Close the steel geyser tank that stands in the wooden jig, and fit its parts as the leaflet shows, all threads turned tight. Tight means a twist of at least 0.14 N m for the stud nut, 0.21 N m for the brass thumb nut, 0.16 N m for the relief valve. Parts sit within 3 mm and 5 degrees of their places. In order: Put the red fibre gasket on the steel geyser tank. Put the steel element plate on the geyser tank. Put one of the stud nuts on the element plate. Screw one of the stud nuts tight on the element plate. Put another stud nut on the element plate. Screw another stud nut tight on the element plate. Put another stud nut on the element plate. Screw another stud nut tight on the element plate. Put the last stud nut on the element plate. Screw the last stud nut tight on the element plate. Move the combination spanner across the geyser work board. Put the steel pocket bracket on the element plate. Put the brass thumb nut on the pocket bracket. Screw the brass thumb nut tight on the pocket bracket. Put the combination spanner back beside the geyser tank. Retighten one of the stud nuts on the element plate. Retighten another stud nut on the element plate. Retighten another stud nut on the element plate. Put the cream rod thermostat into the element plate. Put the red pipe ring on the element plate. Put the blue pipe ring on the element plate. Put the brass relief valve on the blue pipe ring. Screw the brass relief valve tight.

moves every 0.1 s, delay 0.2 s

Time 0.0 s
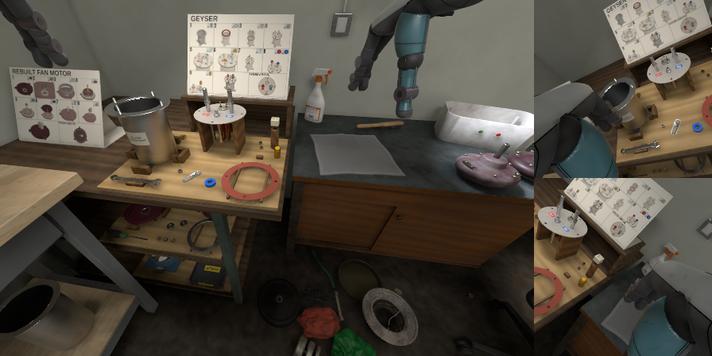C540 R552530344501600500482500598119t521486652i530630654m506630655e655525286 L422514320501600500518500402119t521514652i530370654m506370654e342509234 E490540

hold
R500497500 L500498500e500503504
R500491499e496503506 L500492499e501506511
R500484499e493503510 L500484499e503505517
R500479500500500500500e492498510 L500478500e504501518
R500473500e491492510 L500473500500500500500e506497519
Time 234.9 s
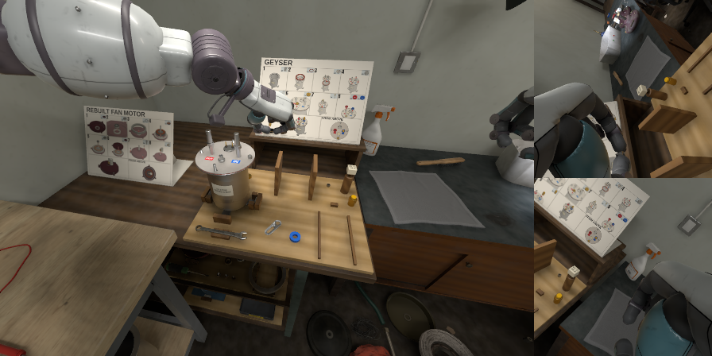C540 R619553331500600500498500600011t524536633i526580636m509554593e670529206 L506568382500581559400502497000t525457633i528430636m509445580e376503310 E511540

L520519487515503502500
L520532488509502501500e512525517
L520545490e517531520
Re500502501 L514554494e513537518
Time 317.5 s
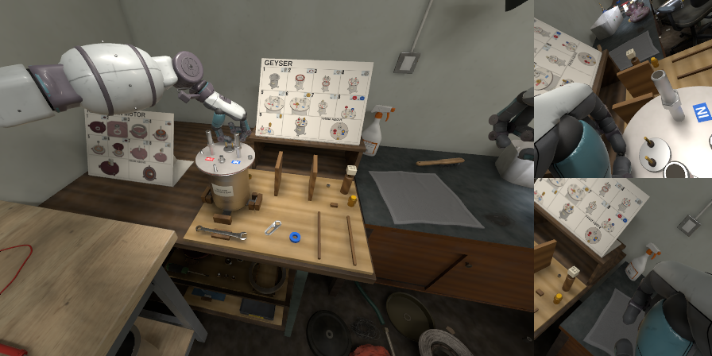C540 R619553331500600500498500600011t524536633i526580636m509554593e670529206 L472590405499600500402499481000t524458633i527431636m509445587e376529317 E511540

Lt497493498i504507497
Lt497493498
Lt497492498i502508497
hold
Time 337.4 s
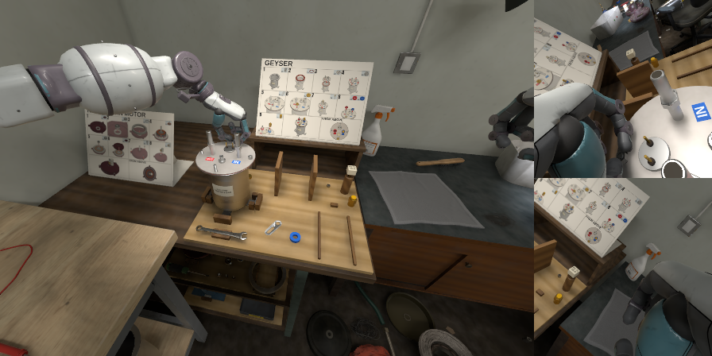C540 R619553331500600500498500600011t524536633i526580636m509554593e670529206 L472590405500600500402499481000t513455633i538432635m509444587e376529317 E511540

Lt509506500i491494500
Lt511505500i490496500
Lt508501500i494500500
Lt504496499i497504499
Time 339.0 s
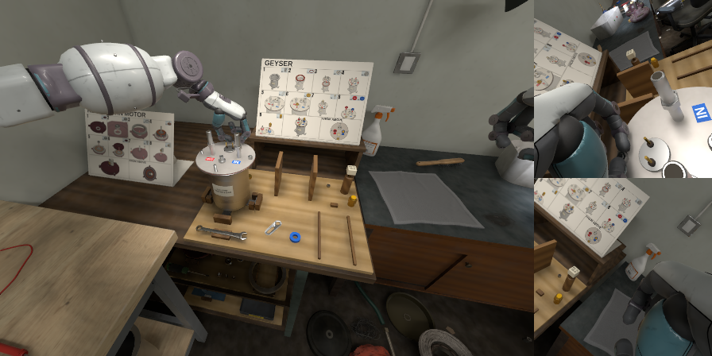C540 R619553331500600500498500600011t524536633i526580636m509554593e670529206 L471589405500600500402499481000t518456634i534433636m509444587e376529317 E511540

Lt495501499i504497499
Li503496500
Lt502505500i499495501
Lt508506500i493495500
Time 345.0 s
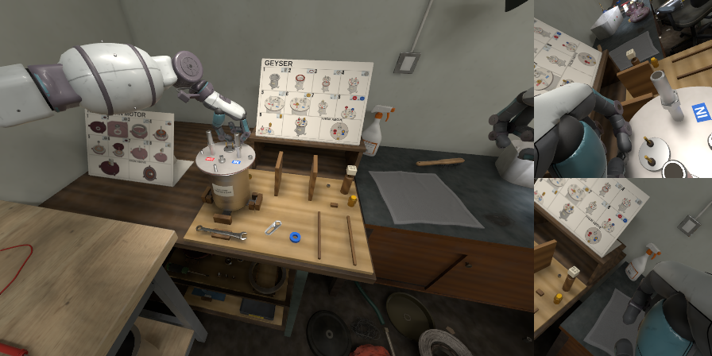C540 R619553331500600500498500600011t524536633i526580636m509554593e670529206 L471589405499600500402499481000t516455634i536434636m509444587e376529317 E511540

Lt501504500i500495500
Lt506506500i494494500
Lt510505500i490495500
Lt510504500i491497500
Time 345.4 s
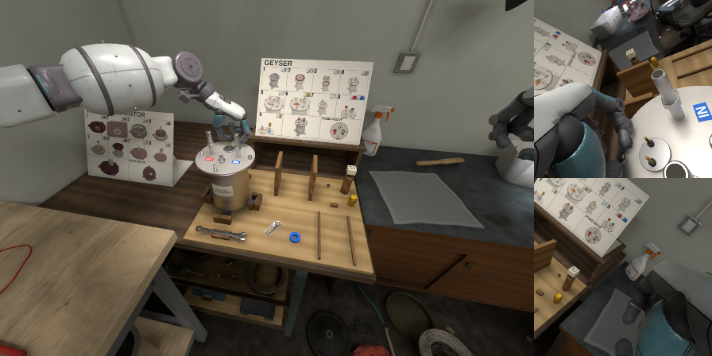C540 R619553331500600500498500600011t524536633i526580636m509554593e670529206 L472590405499600500402499481003t515459633i536428635m509444587e376529317 E511540

Lt507499500i495501500
Lt503495499i499505499
Lt501491498i501508498
Lt499493498i501508498
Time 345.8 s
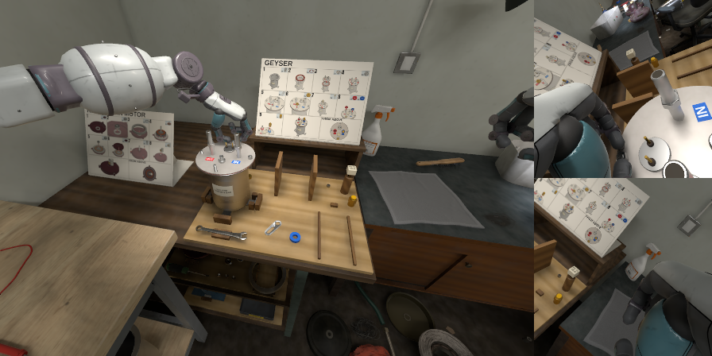C540 R619553331500600500498500600011t524536633i526580636m509554593e670529206 L472590405499600500402499481004t525460633i527427635m509444587e376529317 E511540

hold
Lt498494498i501506498
Lt498493498i502506498
Lt497492498i503506498
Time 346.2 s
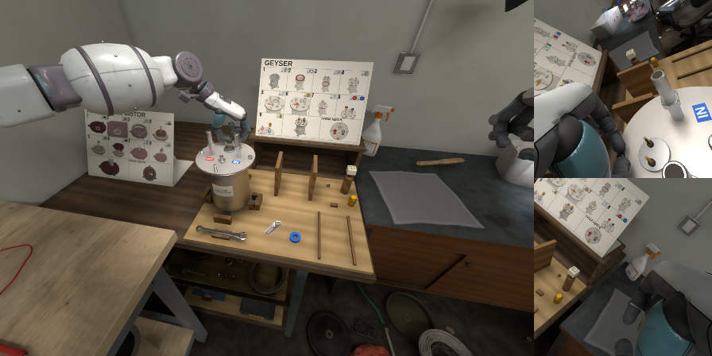C540 R619553331500600500498500600011t524536633i526580636m509554593e670529206 L472590405500600500402499481001t524459634i527430635m509444587e376529317 E511540

Lt497492497i504506497
Lt497492497i503507497
Lt498492497i502507497
Lt498491498
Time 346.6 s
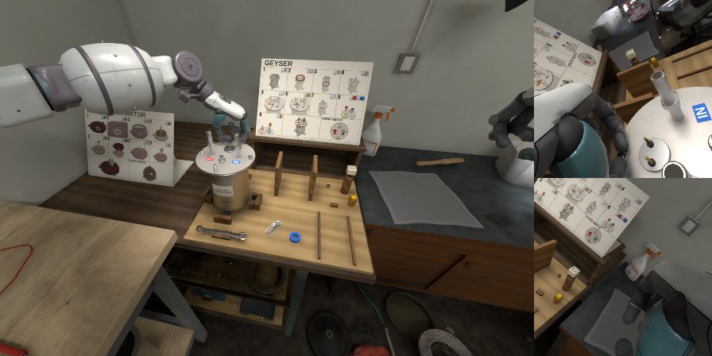C540 R619553331500600500498500600011t524536633i526580636m509554593e670529206 L472589405500600500402499481000t520456634i532431636m509444587e376529317 E511540

Lt496497500i502502500
Lt495499499i503499500
Lt496501499i505498500
Lt499503500i502496500
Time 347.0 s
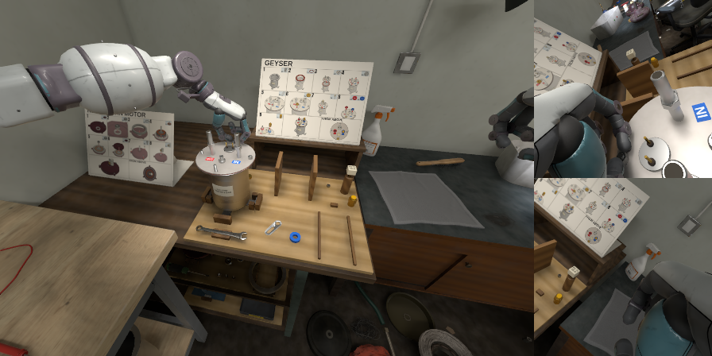C540 R619553331500600500498500600011t524536633i526580636m509554593e670529206 L472589405499600500402499481000t515455634i535433636m509444587e376529317 E511540

Lt504506500i496495500
Lt509506500i491494500
Lt511505500i490496500
Lt508501499i493499499
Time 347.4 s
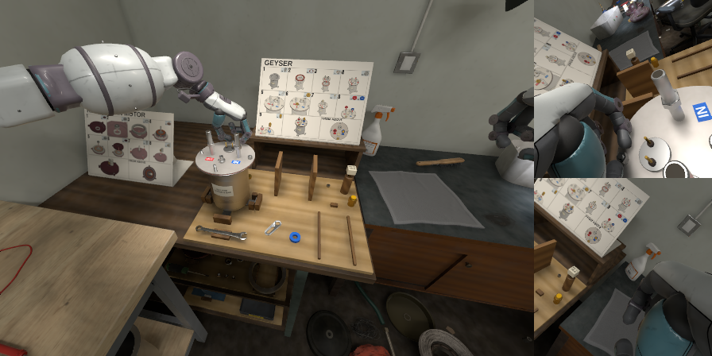C540 R619553331500600500498500600011t524536633i526580636m509554593e670529206 L472590405499600500402499481004t517460634i533427636m509444587e376529317 E511540

Lt504496499i497504499
Lt502492498i501507498
Lt501492499i501508499
Lt499494499i501506499
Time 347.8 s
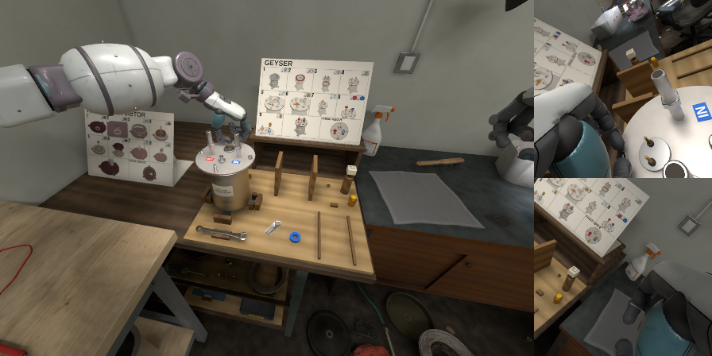C540 R619553331500600500498500600011t524536633i526580636m509554593e670529206 L472590405499600500402499481002t525459633i527429635m509444587e376529317 E511540

Lt499494498
Lt498493497i502506497
Lt497493497i503506497
Lt497492497i504507497
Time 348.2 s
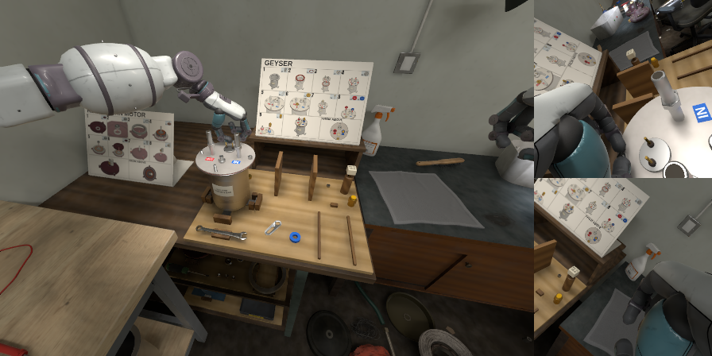C540 R619553331500600500498500600011t524536633i526580636m509554593e670529206 L472589405500600500402499481001t524458634i528430636m509444587e376529317 E511540

Lt497492497
Lt498492498i502507498
Lt498491498
hold
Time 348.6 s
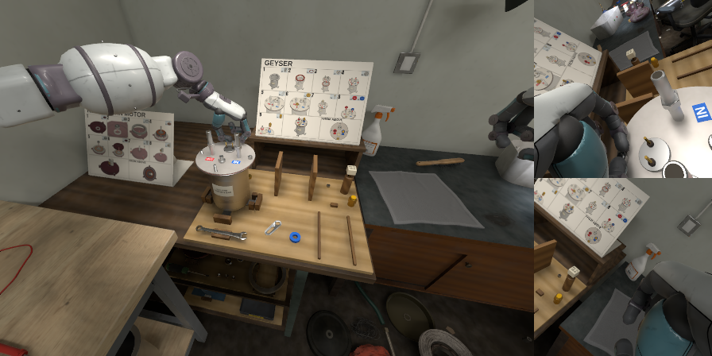C540 R619553331500600500498500600011t524536633i526580636m509554593e670529206 L472589405500600500402499481000t520457633i532432636m509444587e376529317 E511540

Lt499494498i500504498
Lt497498499i503500499
Lt495501499i504498499
Lt497503499i503496500
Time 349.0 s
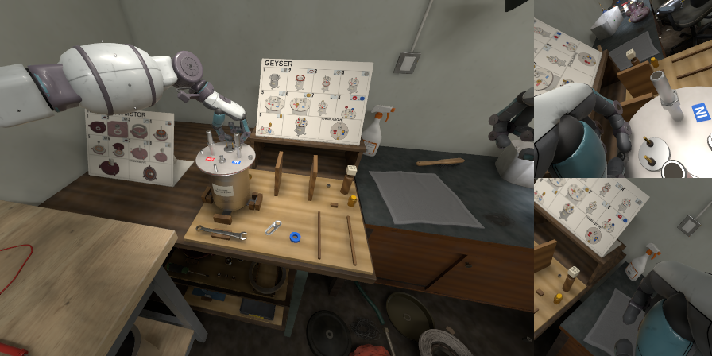C540 R619553331500600500498500600011t524536633i526580636m509554593e670529206 L471589405499600500402499481000t515455634i535434635m509444587e376529317 E511540

Lt502505499i498495500
Lt507506500i493494500
Lt510505500i491495500
Lt499499500i501500500
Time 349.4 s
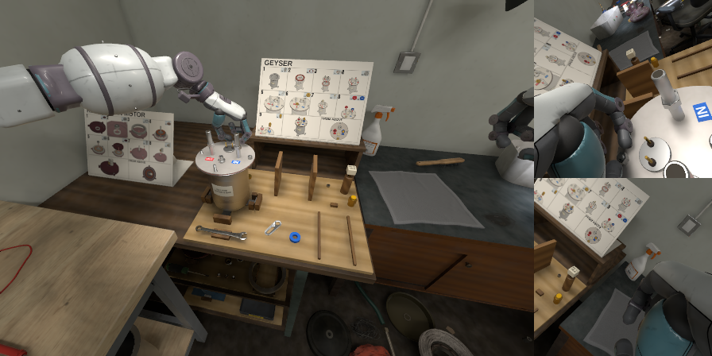C540 R619553331500600500498500600011t524536633i526580636m509554593e670529206 L472590405499600500402499481002t514458633i536429635m509444587e376529317 E511540

Lt501499500i499499500m500501503
Lt504500500i495497500m500501505
Lm500501505
Lt504495500i497504500
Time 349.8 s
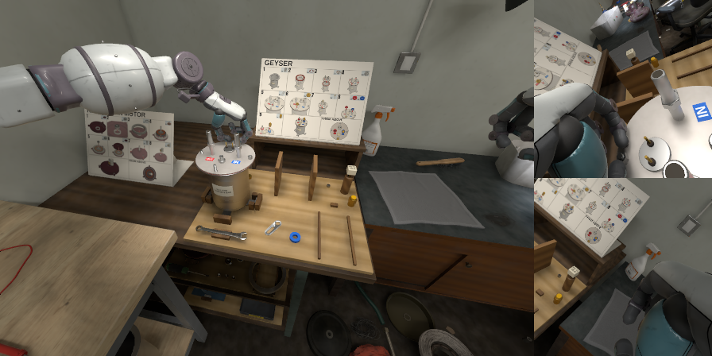C540 R619553331500600500498500600011t524536633i526580636m509554593e670529206 L472590405499600500402499481005t521460633i530424635m509445590e376529317 E511540

Lt501494500
Li500505500
Lt500501500i500505500
Lt500501500i500501500
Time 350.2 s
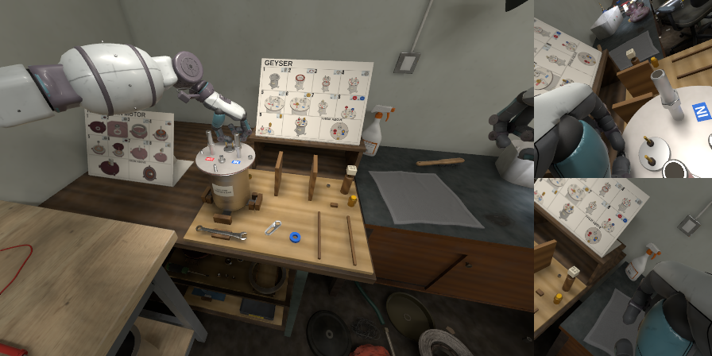C540 R619553331500600500498500600011t524536633i526580636m509554593e670529206 L471590405499600500402499481001t524458634i527428636m509445593e376529317 E511540

Lt500498498i500502498m500500499
Lt501496498i501502498m500501496
hold
Lt501495499i501504499m500500496
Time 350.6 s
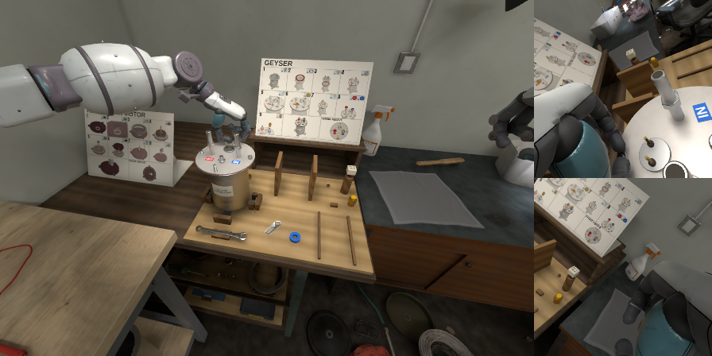C540 R619553331500600500498500600011t524536633i526580636m509554593e670529206 L472590405499600500402499481001t524458633i527429635m509446591e376529317 E511540

Lm500500496
Li500504498m500500496
Lt500495498m500500496
hold
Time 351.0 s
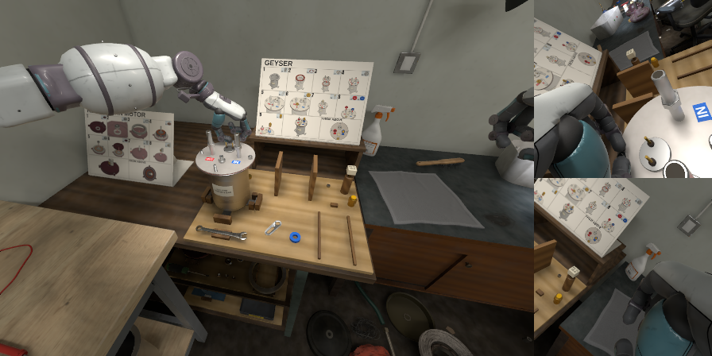C540 R619553331500600500498500600011t524536633i526580636m509554593e670529206 L472590405500600500402499481000t524458634i527429636m509446587e376529317 E511540

Lm500500496
hold
Lm500500497
Lm500499498
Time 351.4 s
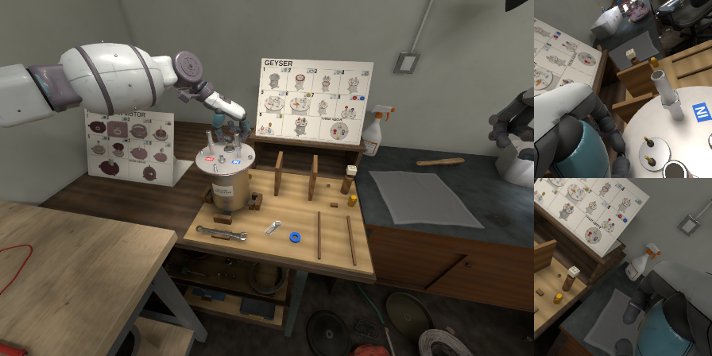C540 R619553331500600500498500600011t524536633i526580636m509554593e670529206 L472590405499600500402499481000t524458634i527429635m509446581e376529317 E511540

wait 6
Lt500498499i500502499m500500501
Lt500504500i501496500m500500503
Li501495500m500500504
Lt500504500i500496500
Lt501502500i499498500m500500503
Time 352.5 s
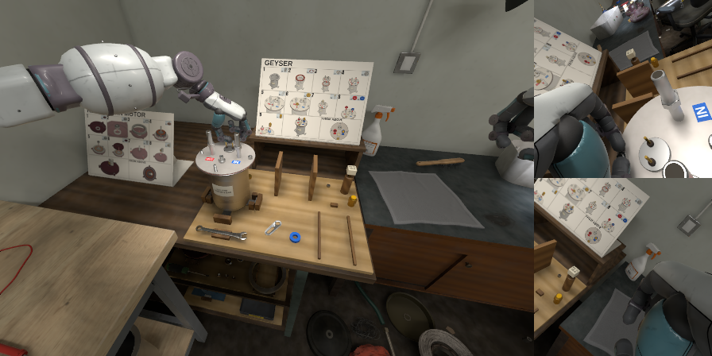C540 R619553331500600500498500600011t524536633i526580636m509554593e670529206 L472590405499600500402499481005t524461633i528426635m509445582e376529317 E511540

hold
Lt501500500i499500500m500500502
Lt501497500i500503500
Lt501493499i501507499m500500502
Lt500491498i501509498
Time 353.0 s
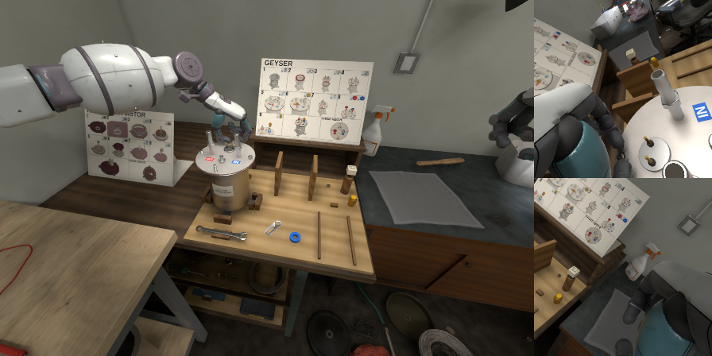C540 R619553331500600500498500600011t524536633i526580636m509554593e670529206 L472590405499600500402499481006t525462633i527425635m509445586e376529317 E511540

hold
Lt499494498
Lt498494498i502506498
Lt497493498i503506498
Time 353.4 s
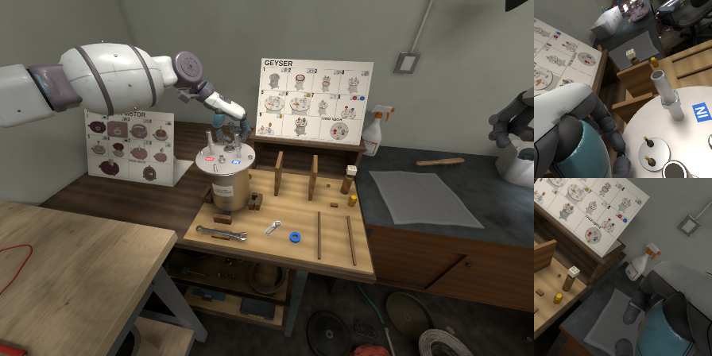C540 R619553331500600500498500600011t524536633i526580636m509554593e670529206 L472590405500600500402499481001t525458634i527429636m509445587e376529317 E511540

Lt496493498i503506498m500500501
Lt496492498i503506498
Lt497492498i503506498
Li502507497
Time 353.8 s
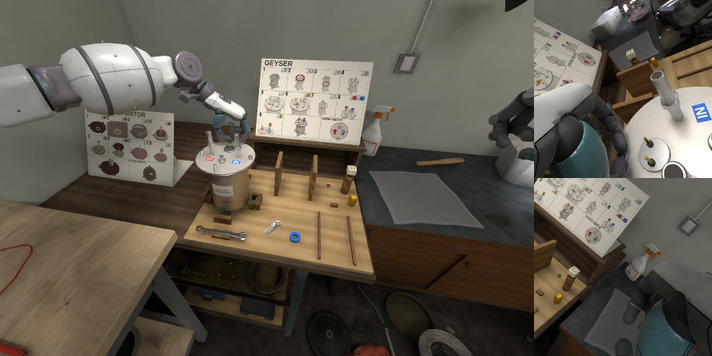C540 R619553331500600500498500600011t524536633i526580636m509554593e670529206 L472589405499600500402499481000t520456634i531431636m509445588e376529317 E511540

Lt499492498i501507497
Lt496498499i502501499
Lt495500499i504498500
Lt496502499i504496500
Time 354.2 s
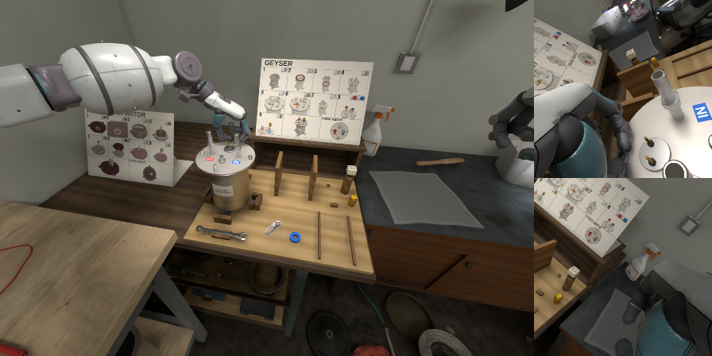C540 R619553331500600500498500600011t524536633i526580636m509554593e670529206 L471589405500600500402499481000t516455634i535434636m509445588e376529317 E511540

Lt500504500i501495500
Lt505506500i495495500
Lt510506500i490495500
Lt511504500i490496500
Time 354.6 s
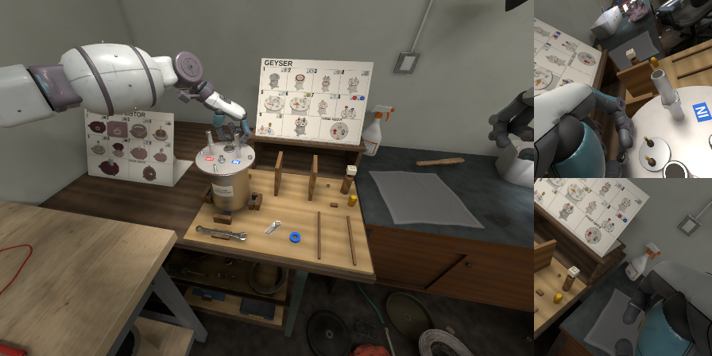C540 R619553331500600500498500600011t524536633i526580636m509554593e670529206 L472590405499600500402499481000t513457634i538429635m509445588e376529317 E511540

Lt507500500i494500500
Lt504496499i498505499
Lt501492498i500508498
Lt500492498i501508498
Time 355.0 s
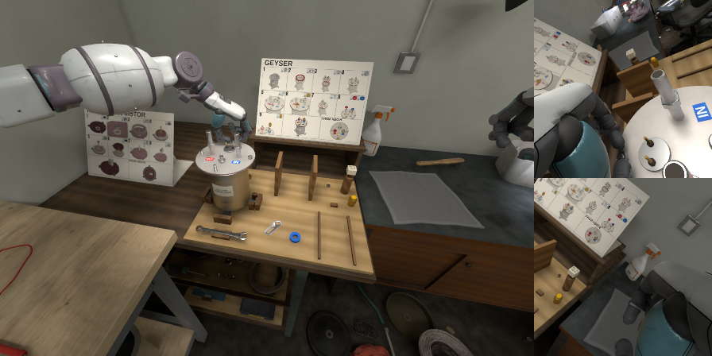C540 R619553331500600500498500600011t524536633i526580636m509554593e670529206 L472590405499600500402499481004t525460633i527427635m509445588e376529317 E511540

Lt499494499
Lt498494498
Lt497494498i502506498
Lt497493498i504506498
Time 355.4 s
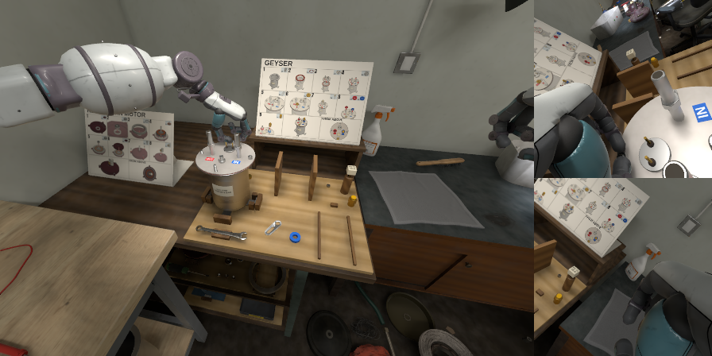C540 R619553331500600500498500600011t524536633i526580636m509554593e670529206 L472590405500600500402499481001t524458634i527429636m509445588e376529317 E511540

Lt496492498
Li503507497
Lt497492497i502507497
Lt497492498i501507497
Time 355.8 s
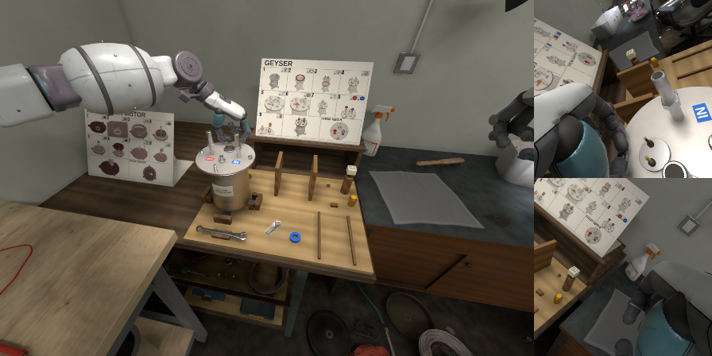C540 R619553331500600500498500600011t524536633i526580636m509554593e670529206 L472589405500600500402499481000t520457634i531431636m509445588e376529317 E511540

Lt495497500i502502500
Lt495499500i503500500
Lt495501499i504498499
Lt498503500i503496500
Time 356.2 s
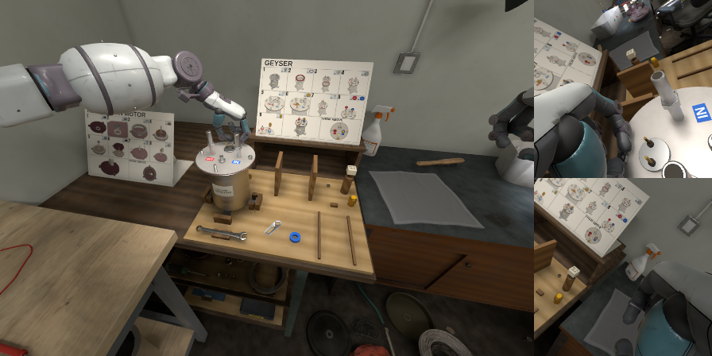C540 R619553331500600500498500600011t524536633i526580636m509554593e670529206 L471590405499600500402499481000t514455634i536433636m509445588e376529317 E511540

Lt503505500i498495500
Lt509506500i492494500
Lt511505500i489495500
Lt509502500i492498500
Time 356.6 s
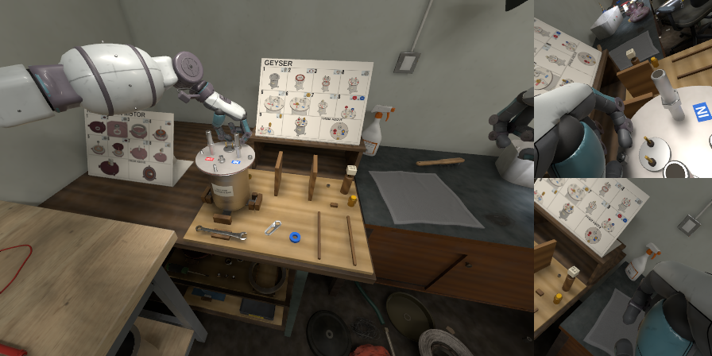C540 R619553331500600500498500600011t524536633i526580636m509554593e670529206 L472590405499600500402499481003t516460634i535427636m509445588e376529317 E511540

Lt505498499i497503499
Lt502493498i500507498
Lt501491498i501508498
Lt499494499i501506499
